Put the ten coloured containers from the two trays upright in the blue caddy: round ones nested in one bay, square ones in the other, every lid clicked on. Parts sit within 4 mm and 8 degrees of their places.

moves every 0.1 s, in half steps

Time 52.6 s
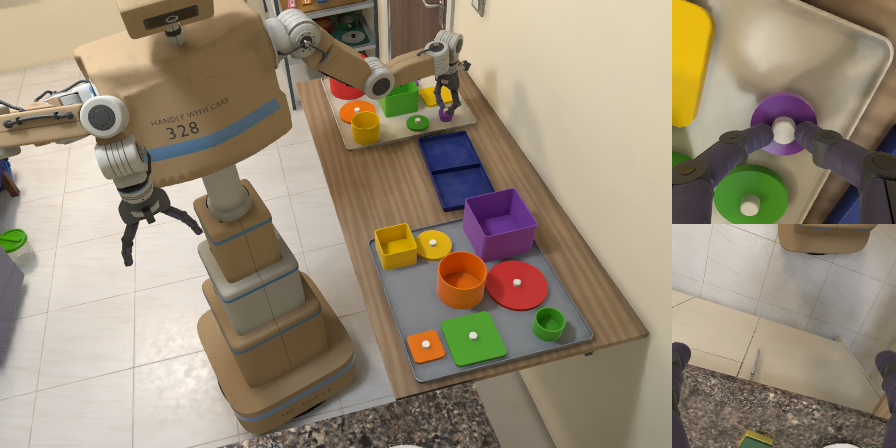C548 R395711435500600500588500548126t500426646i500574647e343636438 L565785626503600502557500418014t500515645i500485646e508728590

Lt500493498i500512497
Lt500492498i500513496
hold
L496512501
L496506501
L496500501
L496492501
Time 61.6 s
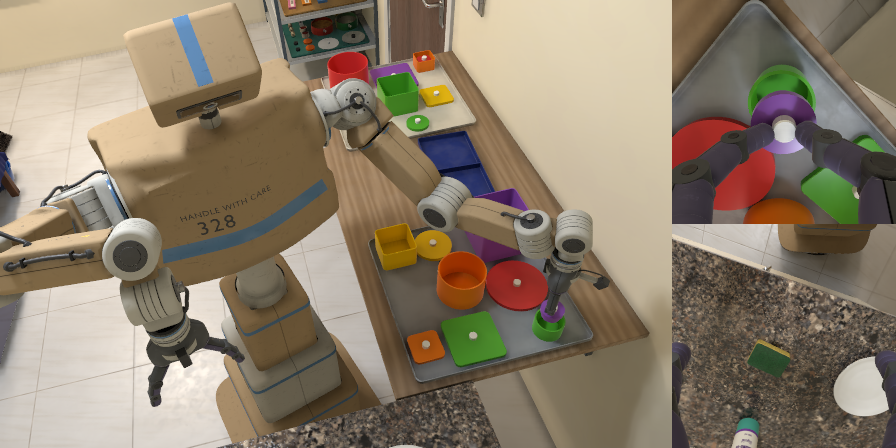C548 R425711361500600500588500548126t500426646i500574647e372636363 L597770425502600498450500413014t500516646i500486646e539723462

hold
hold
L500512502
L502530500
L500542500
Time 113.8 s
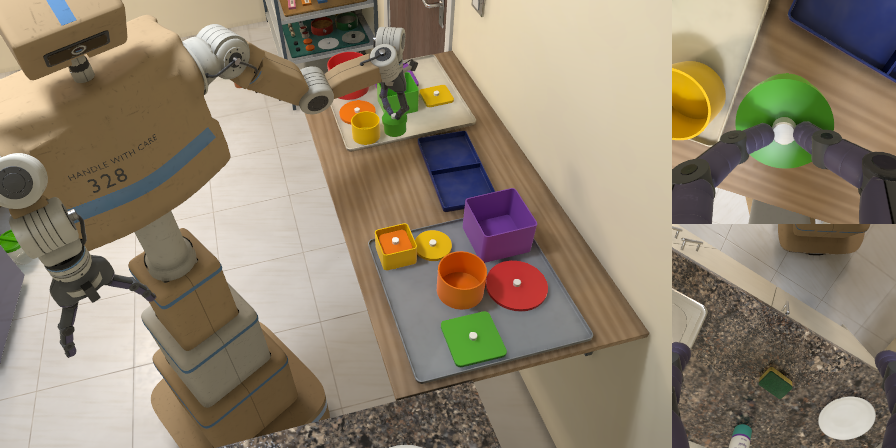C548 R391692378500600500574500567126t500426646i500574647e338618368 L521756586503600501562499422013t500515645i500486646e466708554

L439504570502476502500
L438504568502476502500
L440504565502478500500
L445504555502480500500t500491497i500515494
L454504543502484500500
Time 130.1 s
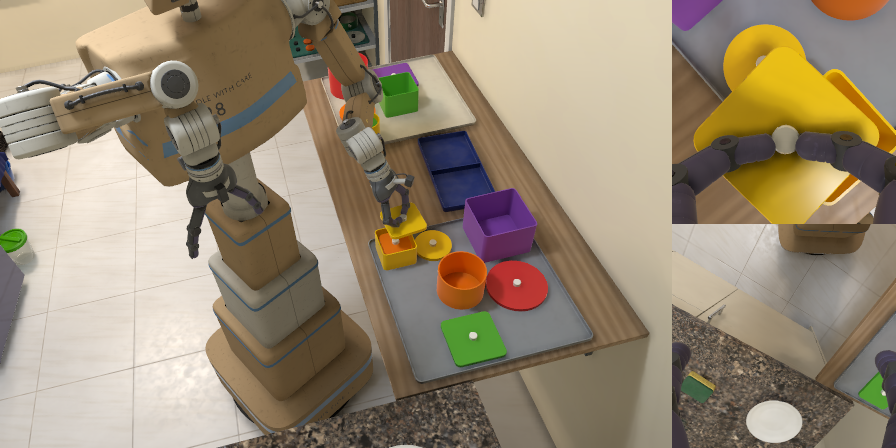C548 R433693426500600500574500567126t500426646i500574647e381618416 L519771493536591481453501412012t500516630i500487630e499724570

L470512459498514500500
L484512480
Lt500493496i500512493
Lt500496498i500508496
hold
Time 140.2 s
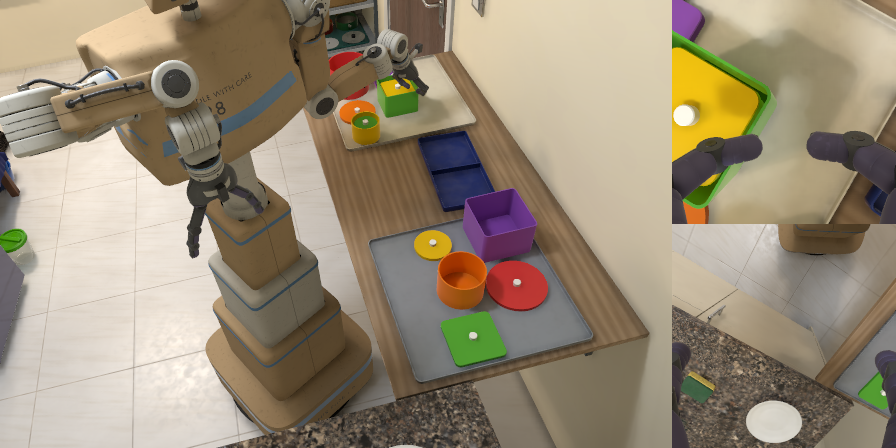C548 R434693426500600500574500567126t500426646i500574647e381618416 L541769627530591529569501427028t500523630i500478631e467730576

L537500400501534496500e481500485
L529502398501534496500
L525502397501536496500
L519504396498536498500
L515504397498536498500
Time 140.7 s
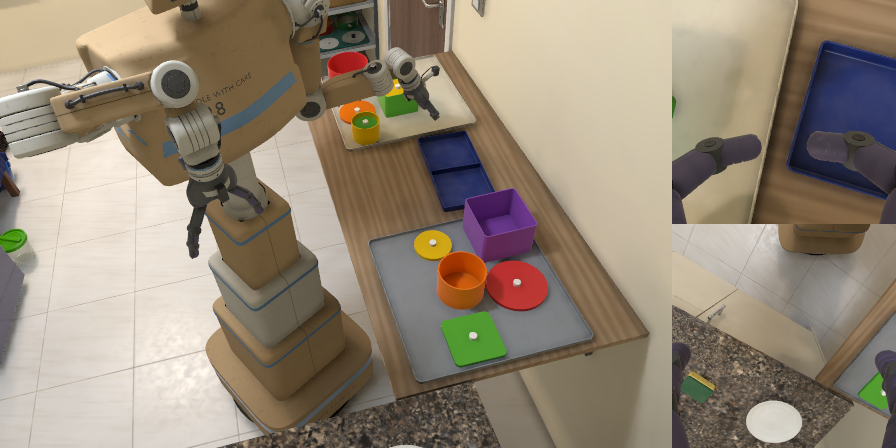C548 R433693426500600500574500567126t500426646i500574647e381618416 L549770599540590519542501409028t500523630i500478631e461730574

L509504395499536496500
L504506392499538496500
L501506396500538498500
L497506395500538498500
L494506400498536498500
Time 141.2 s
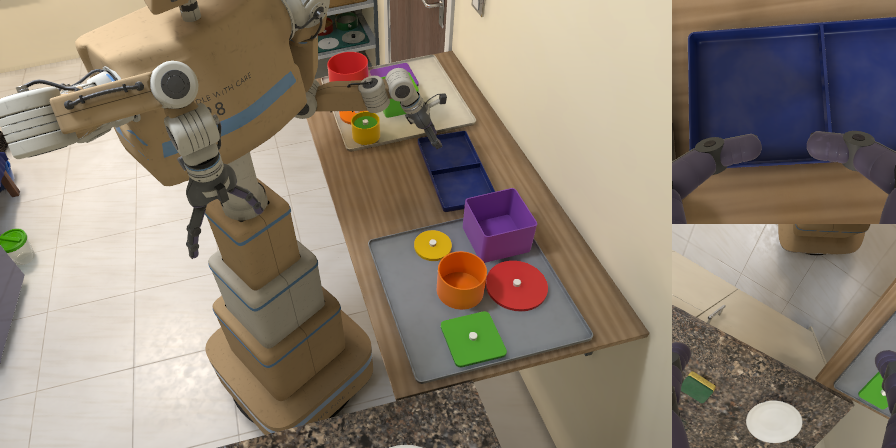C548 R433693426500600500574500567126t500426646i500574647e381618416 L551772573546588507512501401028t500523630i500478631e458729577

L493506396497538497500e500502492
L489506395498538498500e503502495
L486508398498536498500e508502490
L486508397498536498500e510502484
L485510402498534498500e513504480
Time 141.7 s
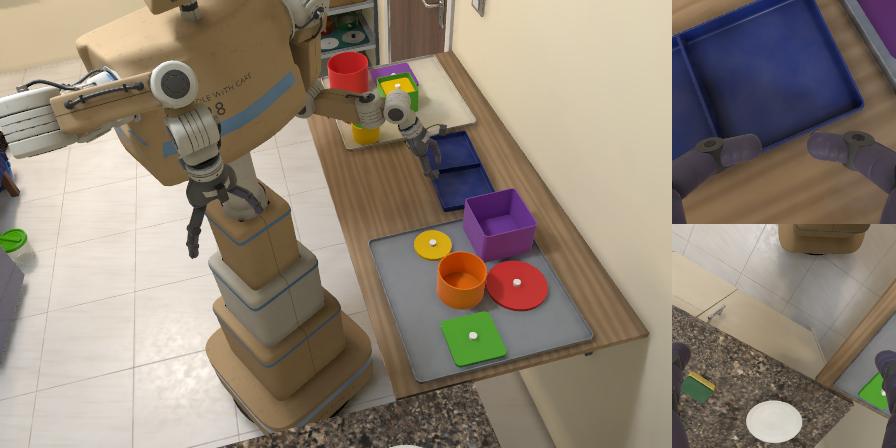C548 R433692426500600500574500567126t500426646i500574647e381618416 L549776541547587488474501403028t500523630i500478631e460729577

L486510407497532497500e512504476
L487512421498526500500e510504476
L488514442498520500500e507502477
L493510468498512500500
L494502488
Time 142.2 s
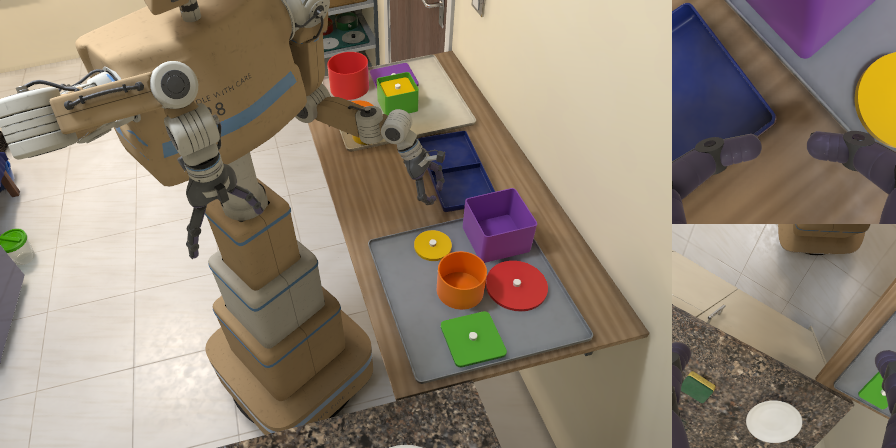C548 R433693425500600500574500567126t500426646i500574647e381618416 L546779522545587478454500411028t500523630i500478631e463730572

hold
hold
L500498502
B502498502
B508490506
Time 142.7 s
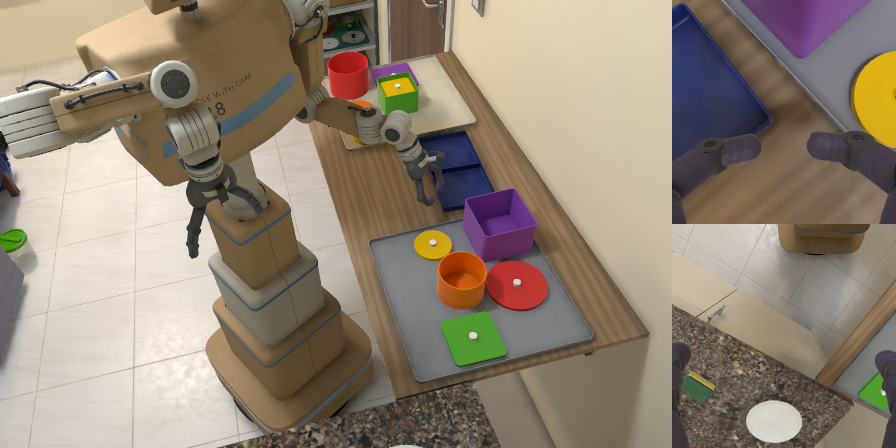C548 R434692425500600500574500567126t500426646i500574647e381618416 L546780522544587477454500411028t500523630i500478631e462730572

B516480513
B524471520
B531463526
B536457529
B538454531
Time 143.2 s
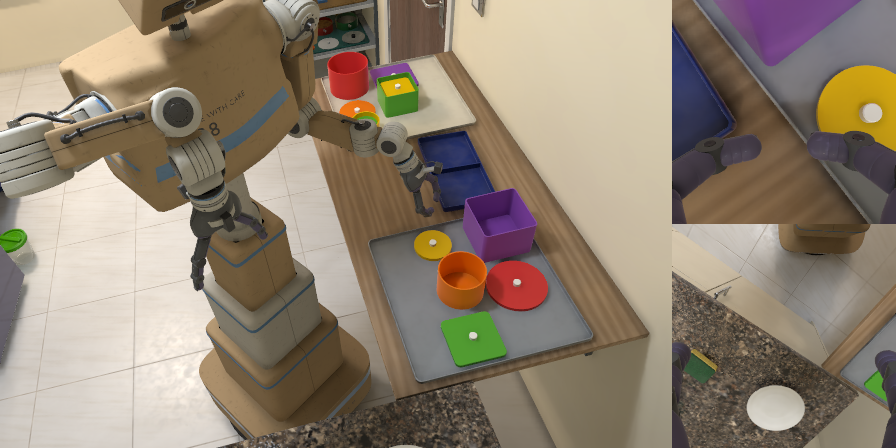C548 R438693405500600500569500573126t500426646i500574647e387618392 L543780511546587481461500408028t500523630i500478631e456730554

B539453532
B539453532
B535458528
B531463525
B523472519
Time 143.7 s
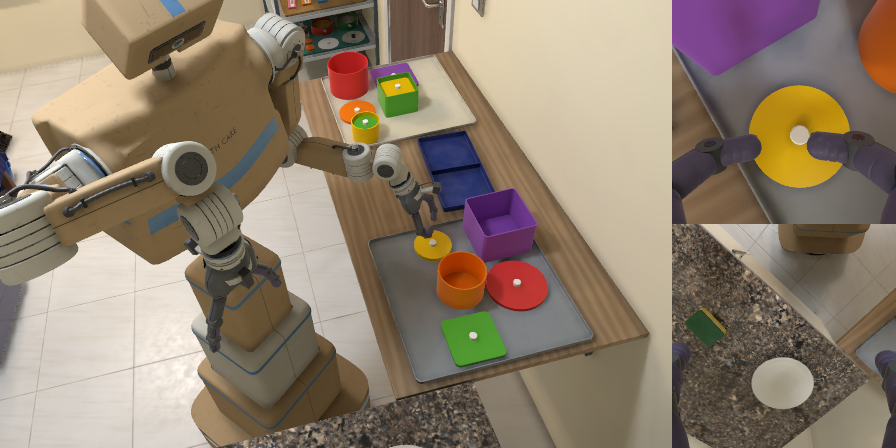C548 R447693380500600500561500579126t500426646i500574647e399618359 L540779495548587486471500404028t500523630i500478631e449730528

B516480514
B507491507
hold
hold
hold
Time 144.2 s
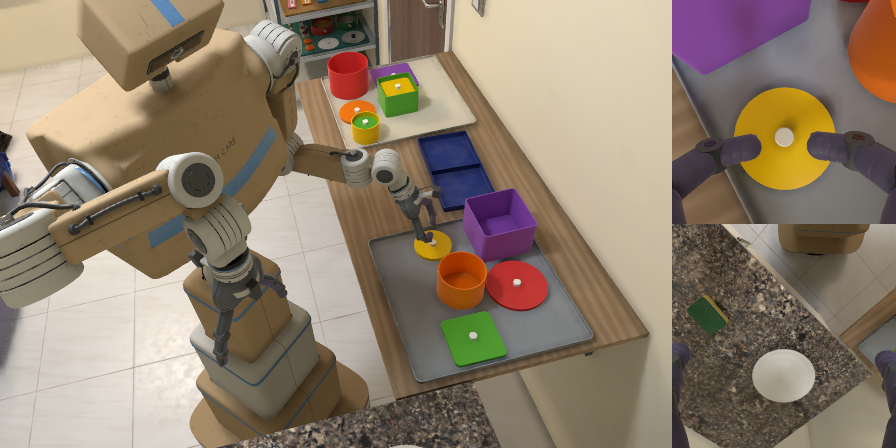C548 R451692373500600500558500581126t500426646i500574647e402617353 L539779492548587487475500403028t500523630i500478631e447730522

hold
hold
hold
hold
hold
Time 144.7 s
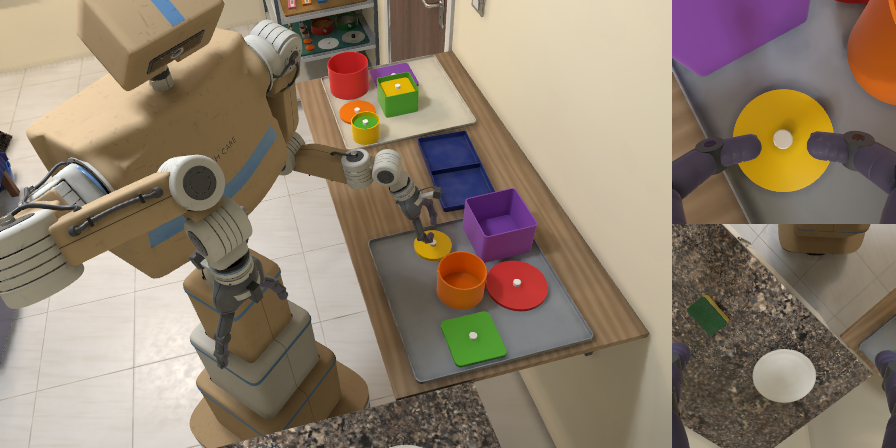C548 R451693373500600500558500581126t500426646i500574647e402618353 L540780492548587487474500403028t500523630i500478631e447730522

hold
L500510502
L500520502
L500520502
L497516503
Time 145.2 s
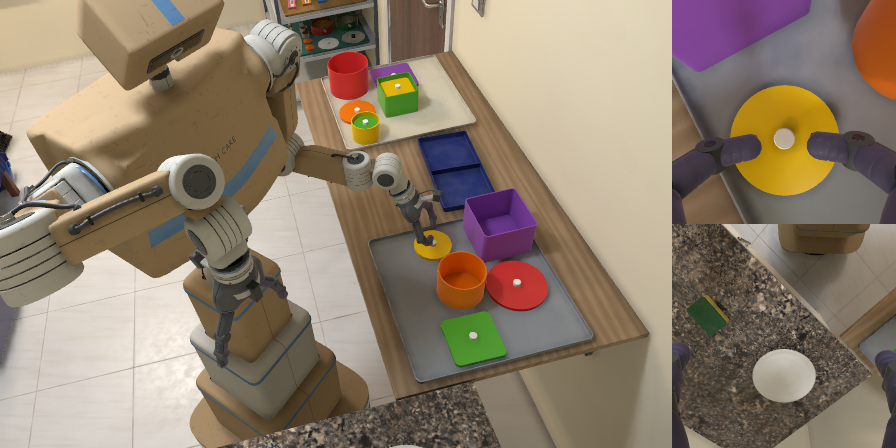C548 R451693373500600500558500581126t500426646i500574647e402618353 L540783492548587487474500403028t500523630i500478631e447730521

L497510503
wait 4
L500498502
hold
L500498502
hold
hold
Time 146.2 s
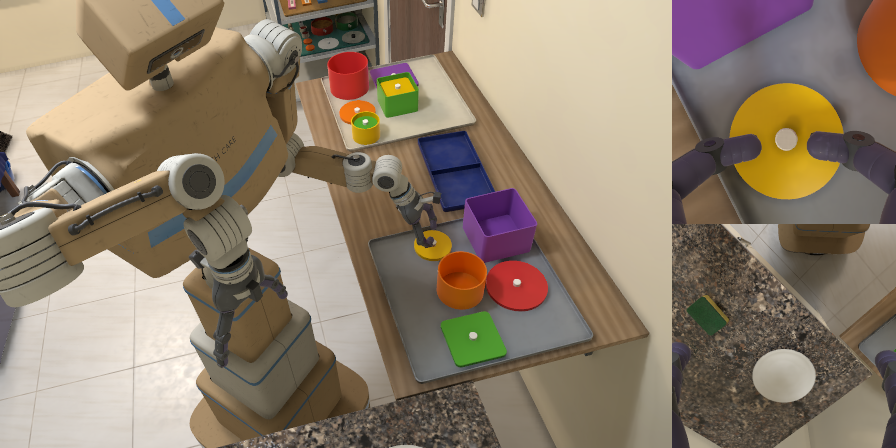C548 R451693373500600500558500581126t500426646i500574647e402618353 L540785492548587487474500403028t500523630i500478631e447730521

L498512500t500498500i500501500
L498528500i500502500
L498534500
L498530502i500501500
L498518502
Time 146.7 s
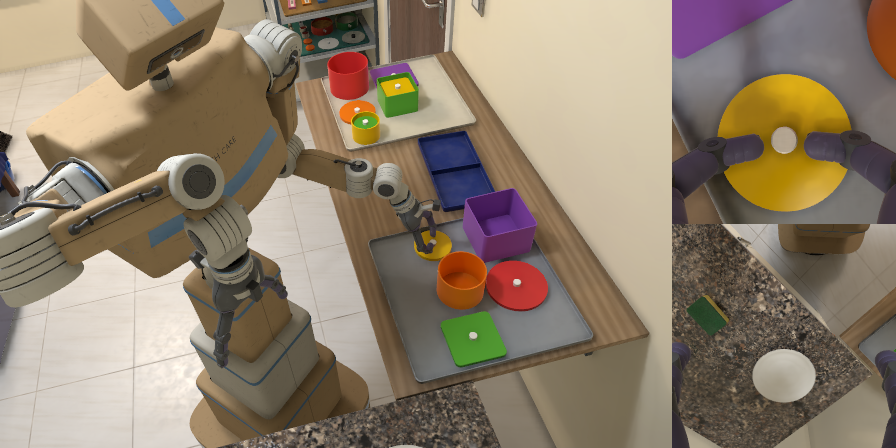C548 R451693373500600500558500581126t500426646i500574647e402618353 L540792492548587487475500403025t500521630i500480631e447730519

L498508502
hold
hold
Lt500496500i500505500
hold
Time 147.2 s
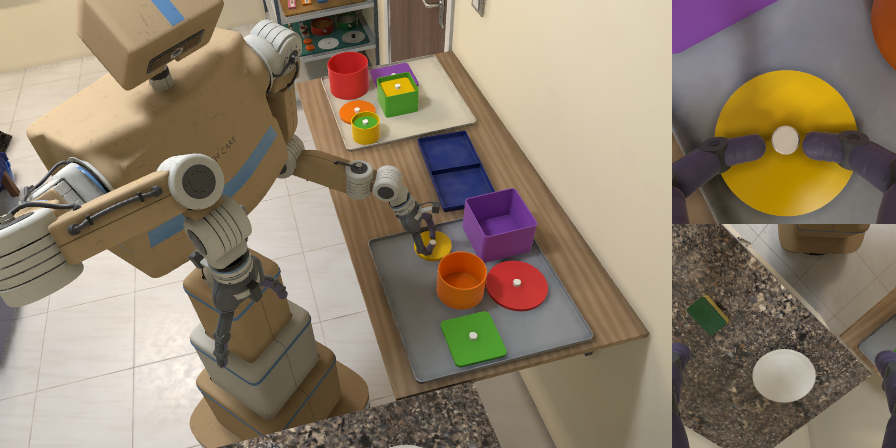C548 R451693373500600500558500581126t500426646i500574647e402618353 L540793492548587487475500403020t500519630i500482630e447730519

Lt500496500i500505500
Lt500497500i500505500
Lt500497500i500505500
Lt500501499i500502499
Lt500496497i500508495
Lt500492495i500514491
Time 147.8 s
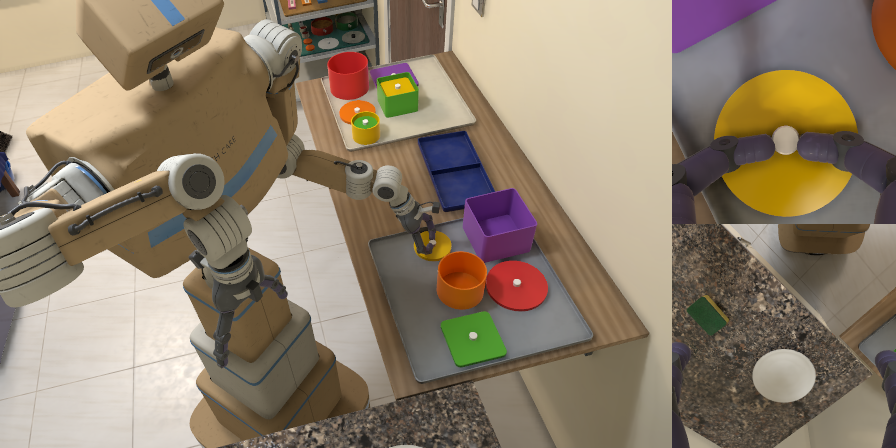C548 R451693373500600500558500581126t500426646i500574647e402618353 L540793492548587487475500403013t500516629i500487630e447730519

Lt500495498i500508496
Lt500497498i500506497
hold
hold
L498474508500496500500t500495499i500507497
L499450522500492500500
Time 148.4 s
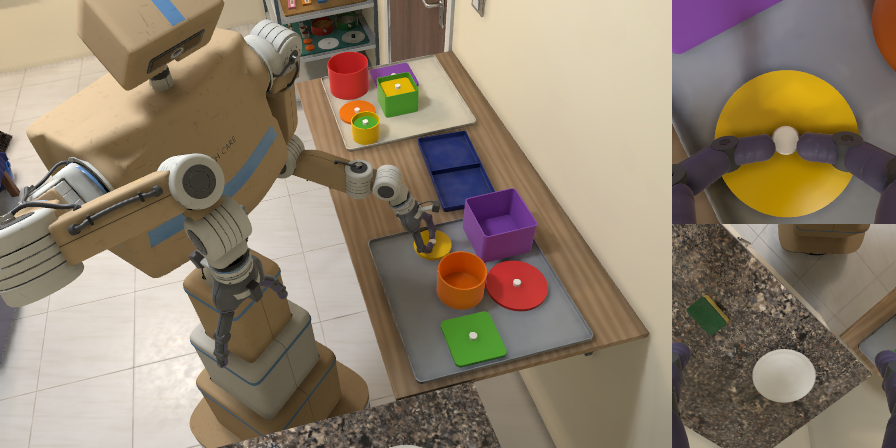C548 R451693373500600500558500581126t500426646i500574647e402618353 L540792492548587488475500403013t500516629i500487630e447730520

L495442550500486500500
L493446578500476500500t500494497i500510495e486498526
L491458594500468500500t500493496i500512493
L489468602500466500500t500492495i500514492
L486474601500464500500t500491495i500515491
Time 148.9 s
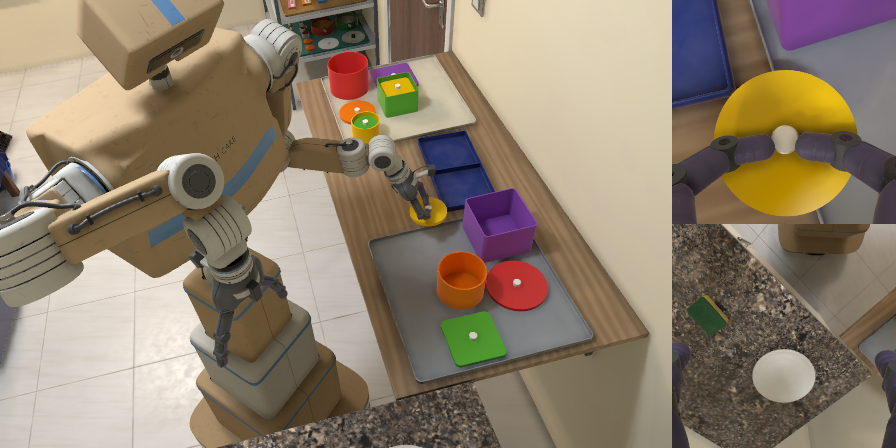C548 R451692373500600500558500581126t500426646i500574647e402618353 L538779513550587499498500400012t500515630i500487630e442729524

L483478603502462500500t500490494i500517490
L481482602502462500500t500489494i500518489
L480486600500462500500
L478488600500462500500
L474488597502464500500t500491494i500516490e496498518
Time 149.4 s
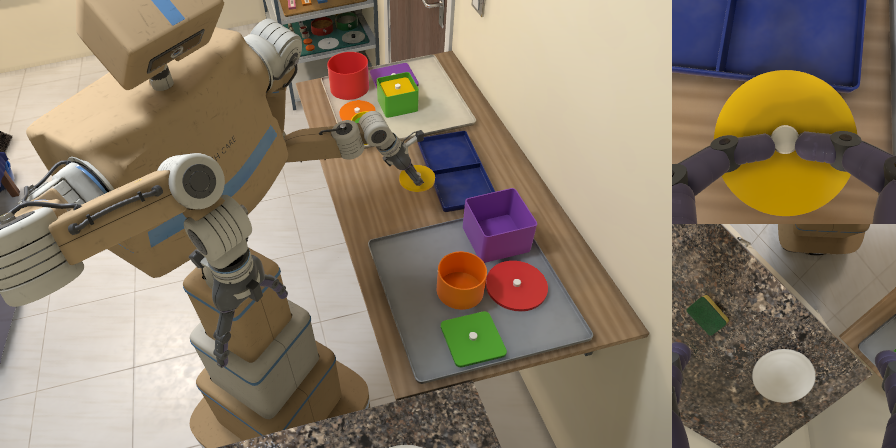C548 R451693373500600500558500581126t500426646i500574647e402618353 L534775538547587514530499405012t500515630i500487630e438728524

L472490596502464500500t500491495i500515492e496498518
L470490598500464500500t500493496i500513493e500500510
L466492597500464500500t500496498i500508496e503500505
L462492596502464500500e507502506
L457492599502462500500t500494497i500510494e511502507
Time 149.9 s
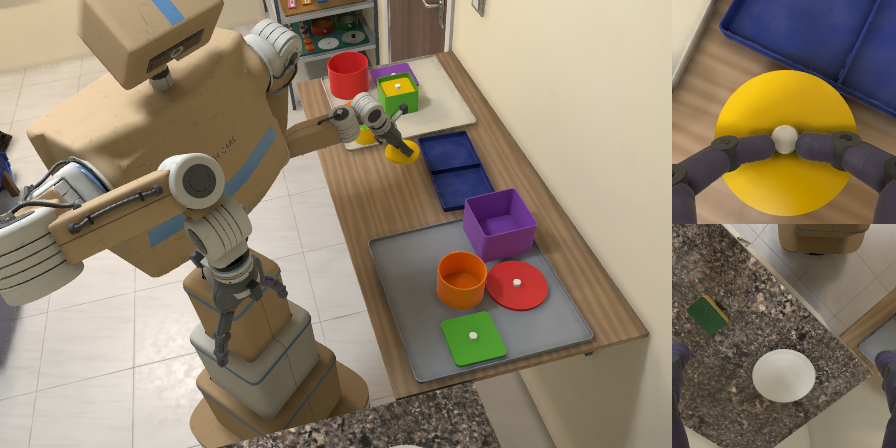C548 R451692373500600500558500581126t500426646i500574647e402618353 L524772567539587531563500422012t500515630i500487631e439729524

L457492599502462500500t500493496i500512493e514502509
L453492598502464500500t500492495i500514492e518502512
L451492598502466500500t500491495i500515491e517502516
L448492595502468500500t500490494i500517490e518502520
L446494596502468500500t500491495i500516491e521502523
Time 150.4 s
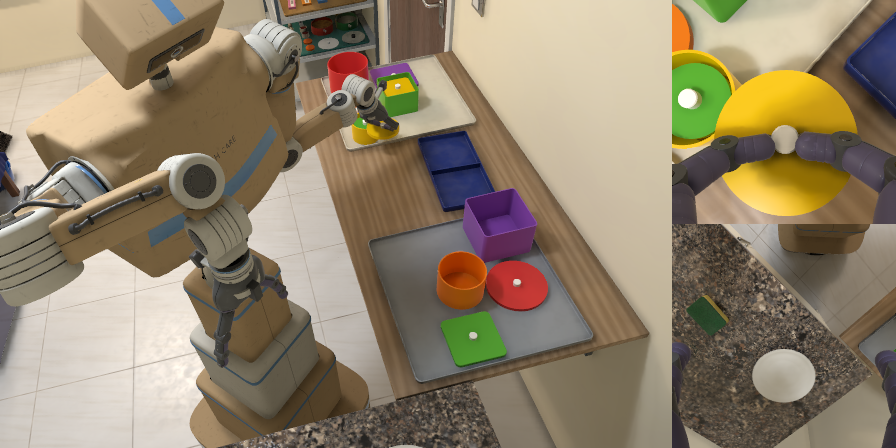C548 R451693373500600500558500581126t500426646i500574647e402618353 L511771593526587542585500447012t500515630i500487631e446730525

L446498586502470500500t500490494i500517490e519502525
L450500579502472500500t500489494i500518489e516500528
L461506557500480500500e510498521
L474512535500490500500
L486508515502496500500t500491494i500515490
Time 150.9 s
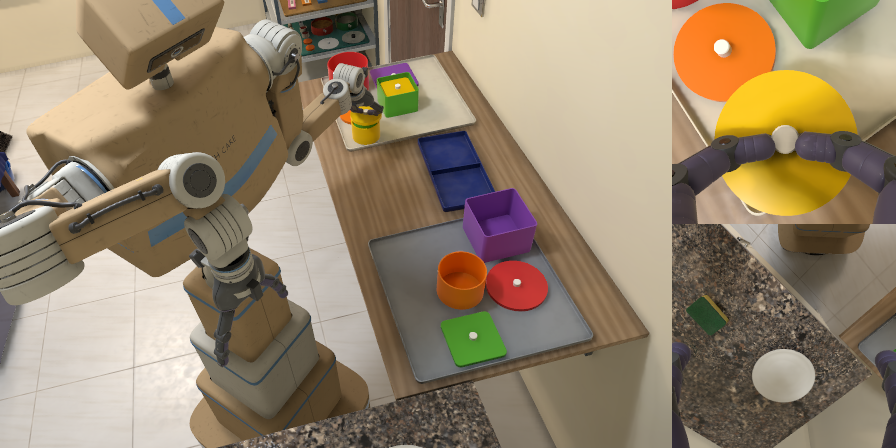C548 R451692373500600500558500581126t500426646i500574647e402618353 L500773611517587546594500466012t500515630i500487631e452730529

Lt500494497i500510494
Lt500496497i500508495
hold
hold
Lt500495498
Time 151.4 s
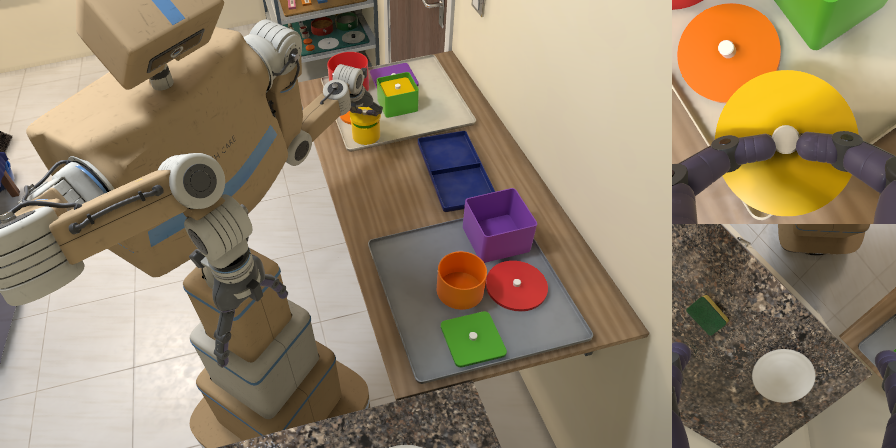C548 R451693373500600500558500581126t500426646i500574647e402618353 L500773611517587547594500466012t500516629i500487630e451730529

L496502499502500498500
L495508497510500494500
L495512495512500492500
L495510495512500494500
L496508499507500495500
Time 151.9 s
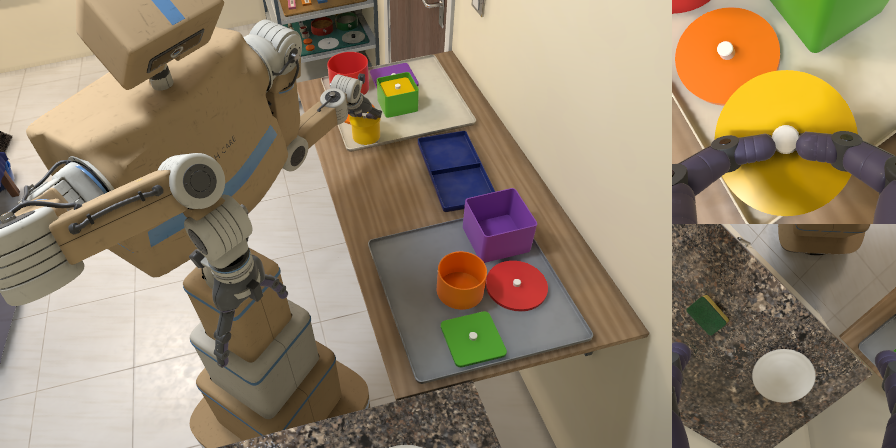C548 R451693373500600500558500581126t500426646i500574647e402618353 L499776610520582554594499466012t500516630i500487630e449730525

L497506503
L501504504495500503500
L501504504486500507500
L499508504486500507500
L500516502493500505500
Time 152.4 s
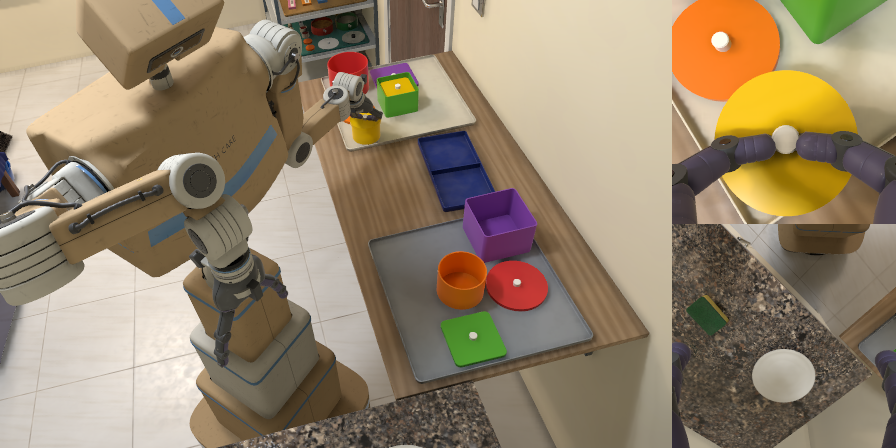C548 R451692373500600500558500581126t500426646i500574647e402618353 L500778611517586548594500466012t500516629i500487630e451730527

L498518502
L496524501i500509496
L496526499t500494498i500511495
L496524501t500493498i500513495
Lt500491497i500515494
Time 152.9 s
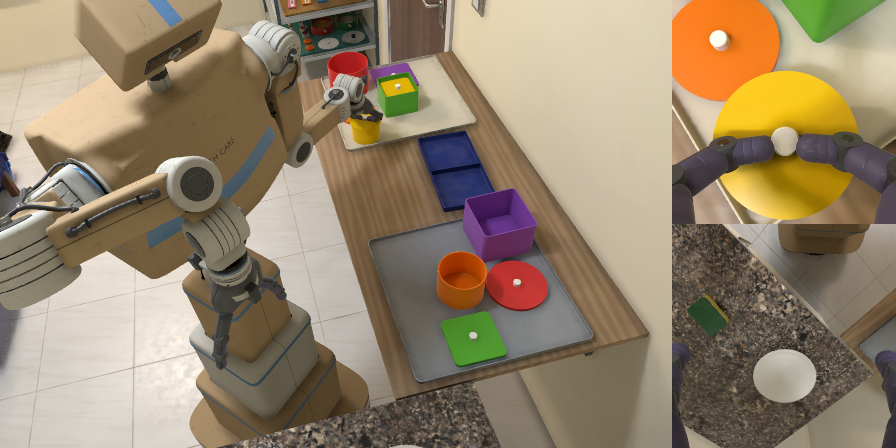C548 R451693372500600500558500581126t500426646i500574647e402618353 L500779611517586548594500466013t500516628i500486629e452730528

Li500516493
Lt500489496i500518492
L496516501
L496500501
L500480498498500502500
L506456493498504500500
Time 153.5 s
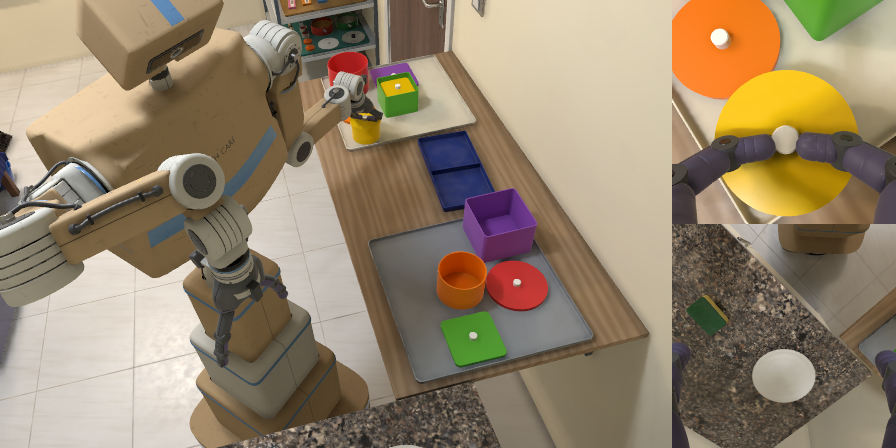C548 R451693373500600500558500581126t500426646i500574647e402618353 L500778611516587547594500466012t500516630i500487631e452730528

L522440476500510498500t500492495i500513492
L543438454500518500500t500495497i500508495
L558444435500526500500i500509494
L562456426500530500500t500493496i500511493
L561466421500532500500t500492495i500513492
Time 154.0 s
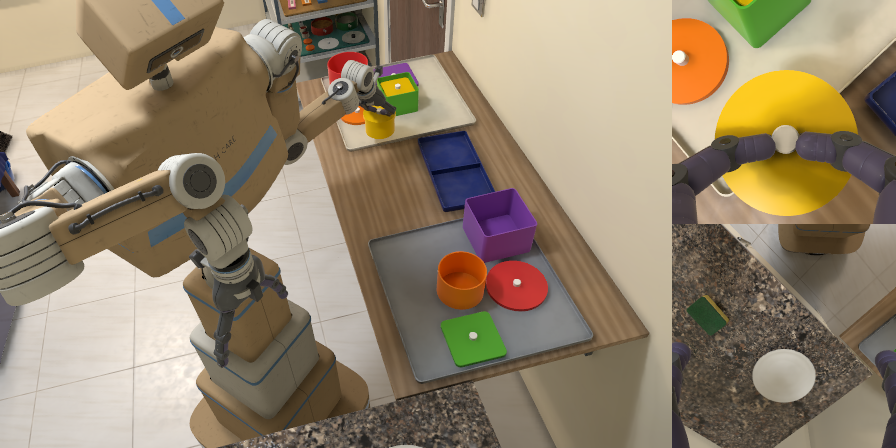C548 R451693373500600500558500581126t500426646i500574647e402618353 L513764598525587544586501450012t500516630i500487631e447729531

L560472415498532500500t500491495i500514491
L553476411498532500500t500490494i500516490
L550478407498534498500t500489493i500518488
L544480403498536498500e500502490
L539482398500536500500e502502492
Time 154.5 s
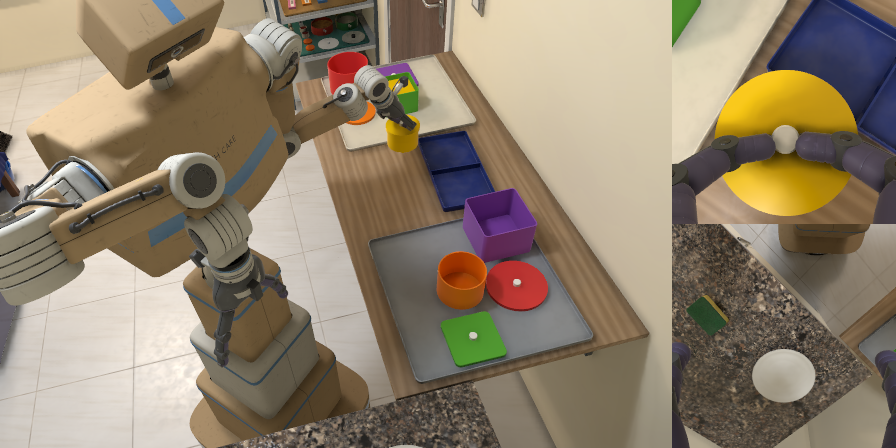C548 R451692373500600500558500581126t500426646i500574647e402618353 L528758573537587534567500426012t500515630i500487631e445728534

L533484399500536500500e503502495
L531486398498538500500e506502493
L528488394497538497500e510502492
L523488397498538500500e510504490
L520488394498538500500e515506487
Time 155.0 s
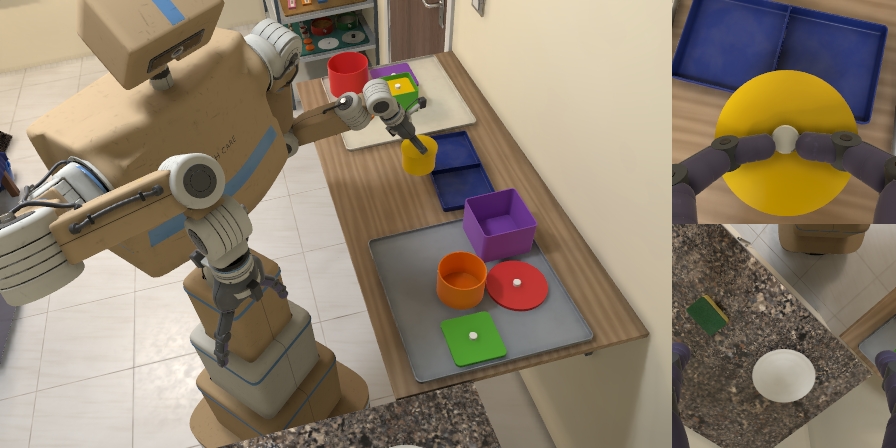C548 R451693373500600500558500581126t500426646i500574647e402618353 L536756548545587521541501409012t500515630i500487631e446728535

L517490395498538500500e518506484
L515490395498538500500e523506479
L516488393498538500500e526506475
L514488392498538498500e531506472
L511490394498538500500
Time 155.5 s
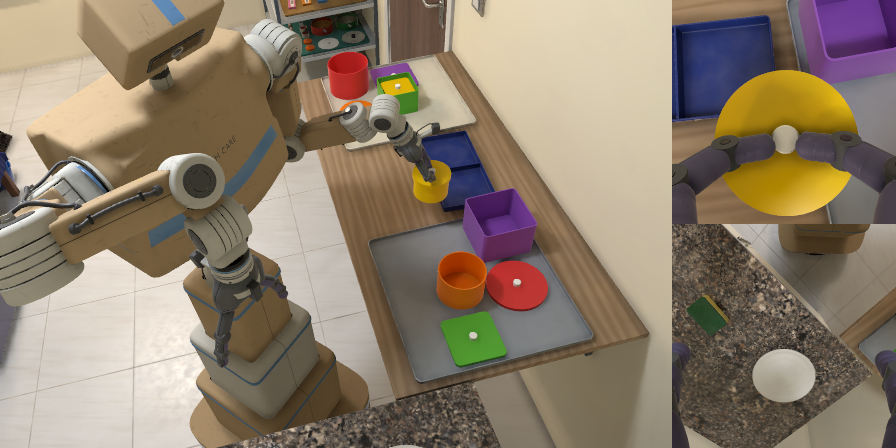C548 R451693373500600500558500581126t500426646i500574647e402618353 L541753516550587503504501400012t500515630i500487631e452729532

L512490392498538500500
L513490394498534500500
L513490394500532500500
L513490394500530500500
L515492395498530500500
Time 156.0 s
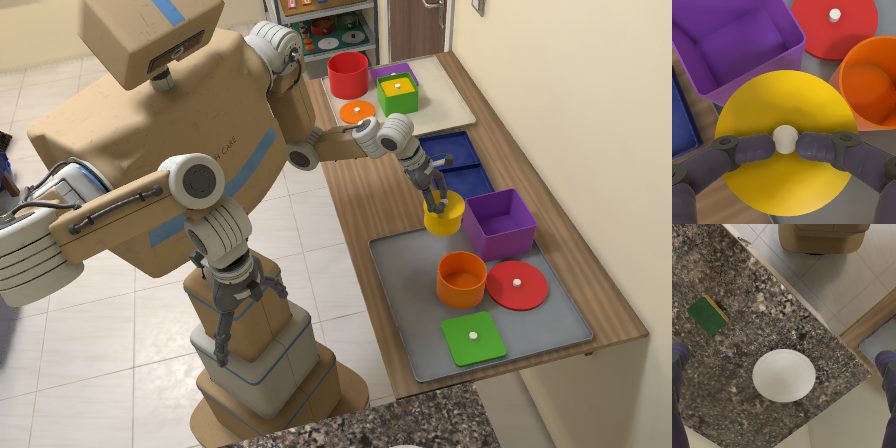C548 R451693373500600500558500581126t500426646i500574647e402618353 L545752486548587487473501404012t500515630i500487631e464730524

L519494396498528500500
L521494398498524500500
L521496404498522500500
L519502422498518500500
L513508450498510500500
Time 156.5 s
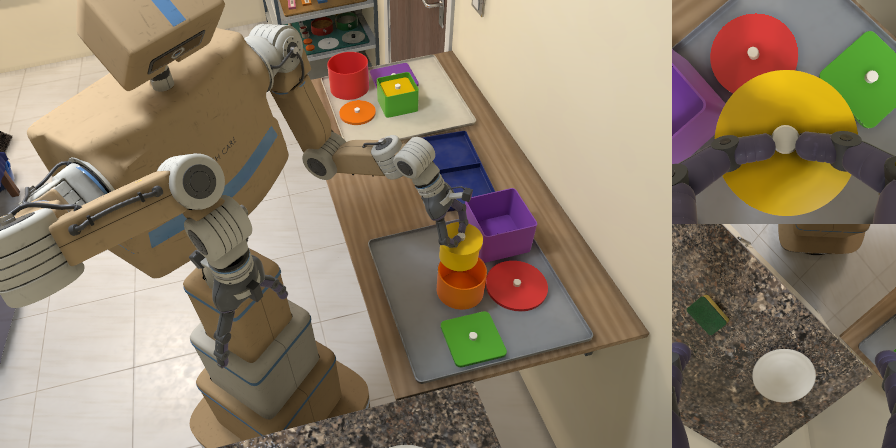C548 R451693373500600500558500581126t500426646i500574647e402618353 L551752460544587477452501412012t500515630i500487631e476727512

L506508475498504500500
L500504492498502500500
hold
hold
hold
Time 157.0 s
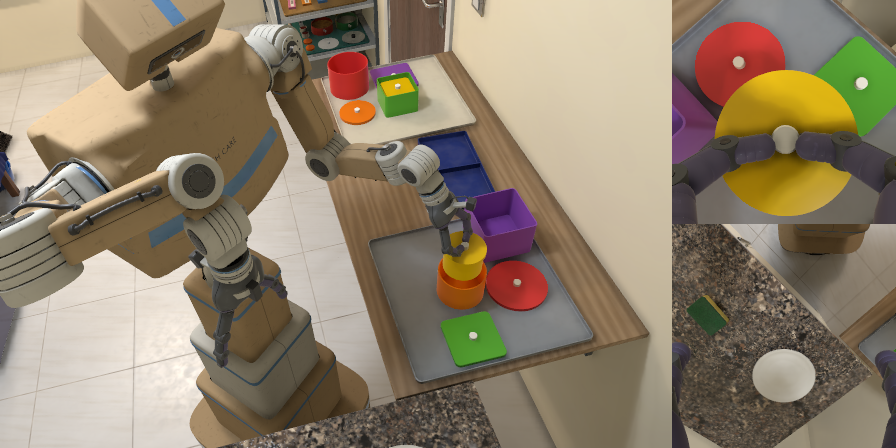C548 R451692373500600500558500581126t500426646i500574647e402618353 L552753456544587475451500413012t500515630i500487631e477726510

L500518502
L500540502
L498550502
L497554503
L497556503
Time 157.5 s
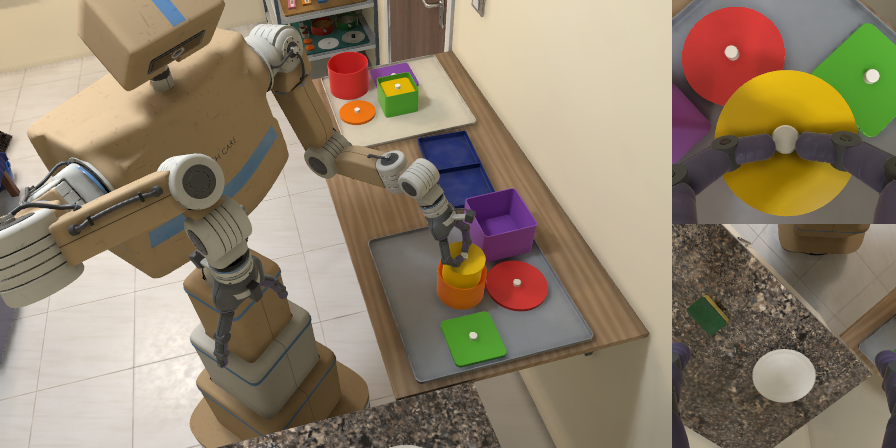C548 R451693373500600500558500581126t500426646i500574647e402618353 L552764456543587476451500413012t500515630i500487631e476727514

L498554502e505498513
L498548502e508498512
L498538502
L498524502
L498512502
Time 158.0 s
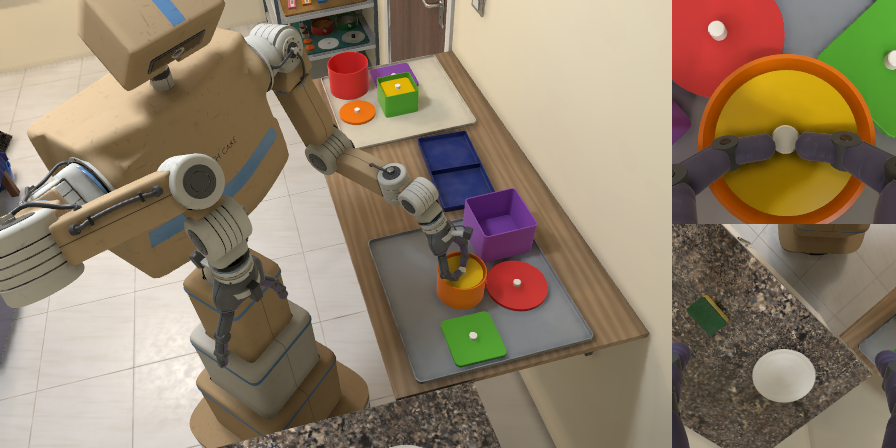C548 R451693373500600500558500581126t500426646i500574647e402618353 L552777456543587475451500413012t500515630i500487631e476727517

L498504502
Lt500492495i500514491
Lt500497499i500505498
L498494502t500501500i500499500
Lt500503500i500497500
Lt500505500i500495500
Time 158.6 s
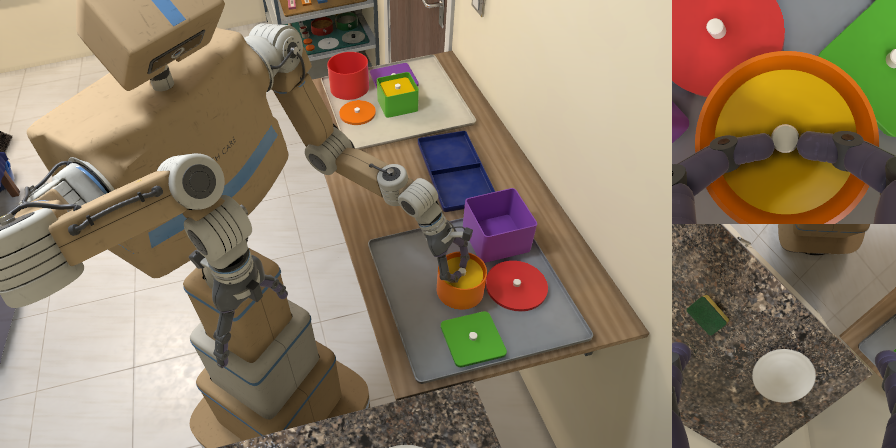C548 R451693373500600500558500581126t500426646i500574647e402618353 L552777456544587475451500413015t500517630i500486631e476727517

hold
Lt500501500i500497500
L500492502
L500474502
L498452502
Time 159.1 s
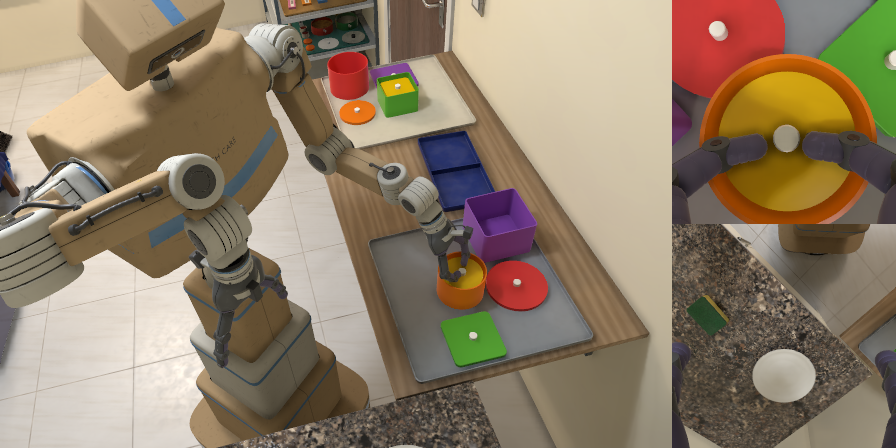C548 R451693373500600500558500581126t500426646i500574647e402618353 L553775456544587475451500413022t500520630i500482631e476727516

L498430500
L498414500t500503500i500497500
L498414502
L498422502
L500440502
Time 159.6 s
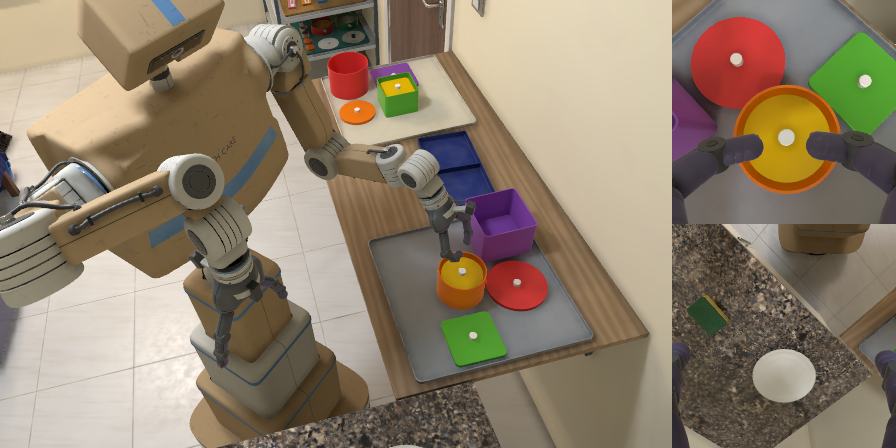C548 R451693373500600500558500581126t500426646i500574647e402618353 L552755456544586475450500413027t500522630i500479631e476726511

L498456502
L500476502
L500490502
hold
hold
hold
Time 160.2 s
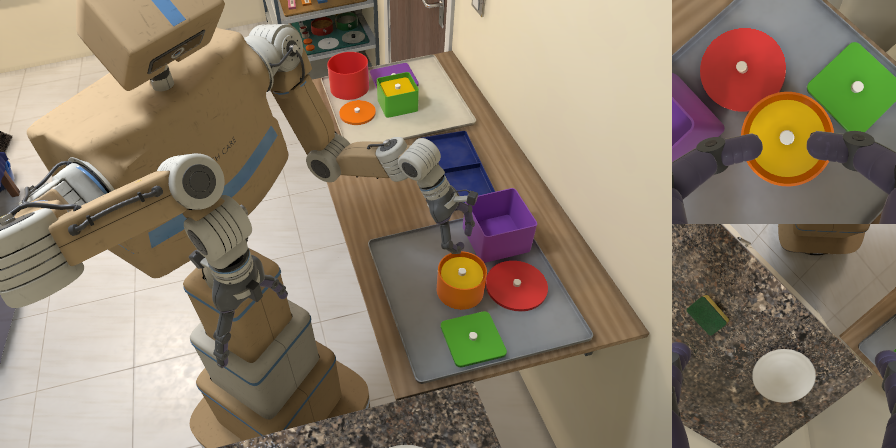C548 R451693373500600500558500581126t500426646i500574647e402618353 L552749456544587475451500413027t500523630i500479631e477726509

R498508502e504510501 L498506502e504508499
R498524502e504526501 L498522502e506524501
R498540502e504542499 L498540502e505538503
R498548502e505550497 L498548500e503542503
R497548503e504548499 L498548502e504542501
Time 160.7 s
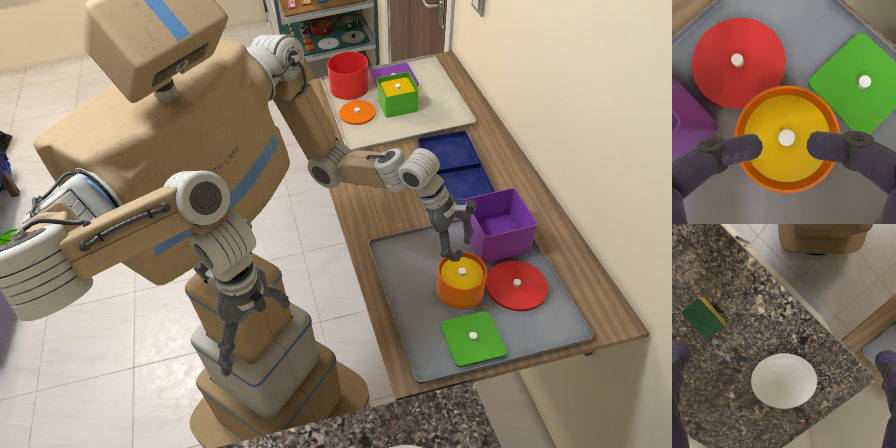C548 R451699373500600500558500581126t500426646i500574647e402625352 L552756456543587475451500413027t500523630i500479631e478733510

R497542503e504544501 L498542502e504540499
R498538502e504542501 L498538502e505538497
R498534502e502540500 L498532502e509536498
R498522502e501532504 L498522502e513534497
hold
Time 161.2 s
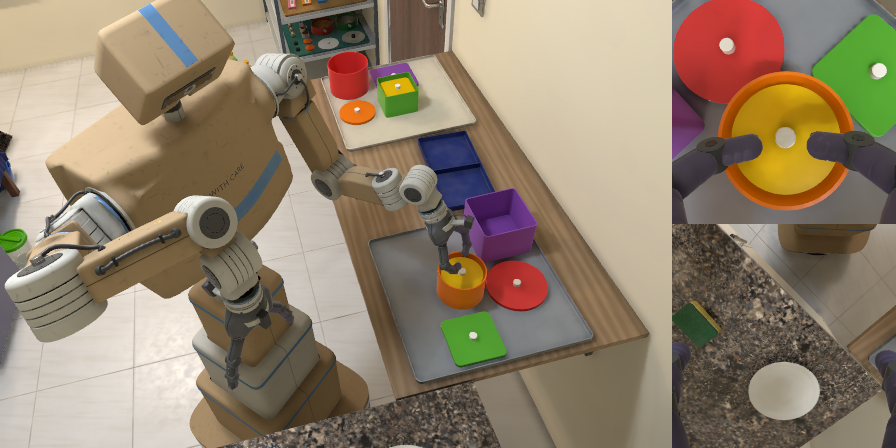C548 R451711373500600500558500581126t500426646i500574647e402636352 L552767456543587475450500413027t500523630i500479631e479744510

hold
hold
hold
hold
L500490480
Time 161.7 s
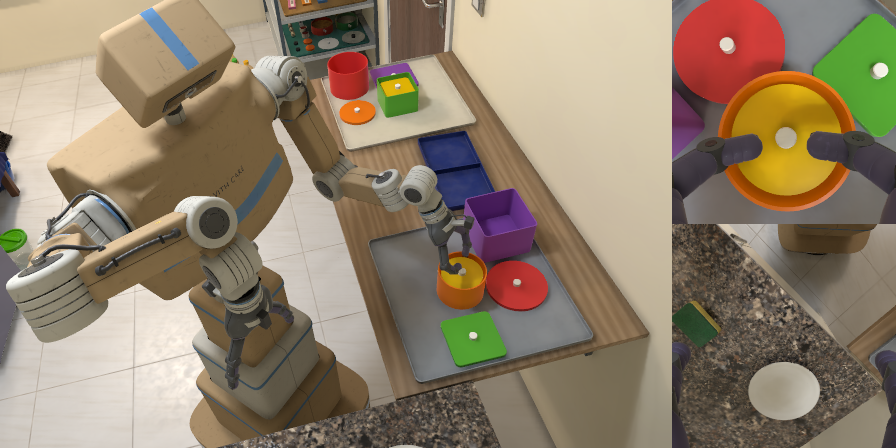C548 R451711373500600500558500581126t500426646i500574647e402636352 L552768456543587475451500413027t500523630i500479631e479744510

L502484455
L502492427
L503506404
L503520394500498500500
L502532400
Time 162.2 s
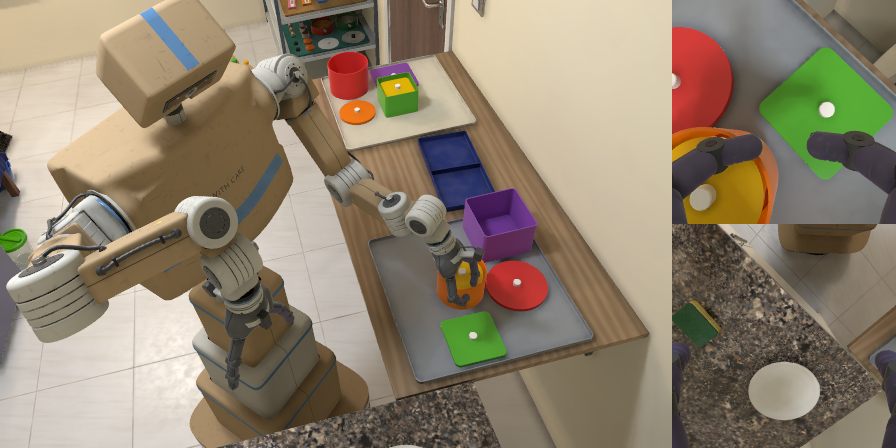C548 R451711373500600500558500581126t500426646i500574647e402636352 L554770432544587477452501412027t500523630i500479631e487738499

L502550416498498500500
L499564440
L497562467
L496548489498500500500
L498526502
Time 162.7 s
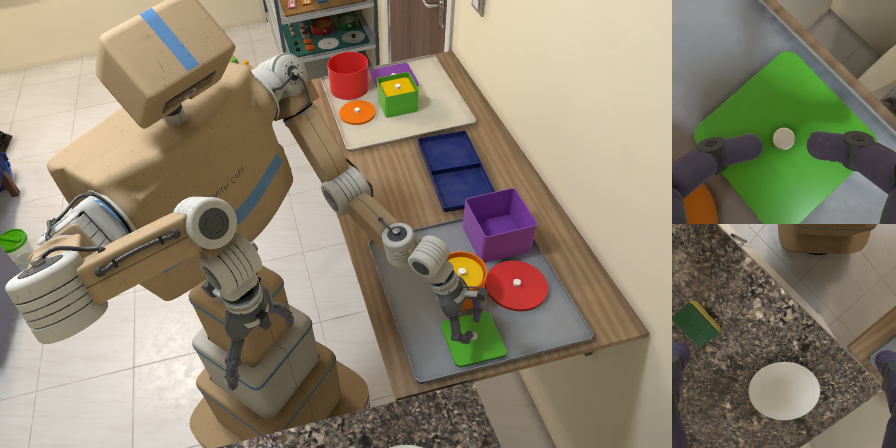C548 R451711373500600500558500581126t500426646i500574647e402636352 L555784421544587477453501412028t500523630i500479631e486733487

hold
hold
hold
L498514502t500498500i500501500
L500528502
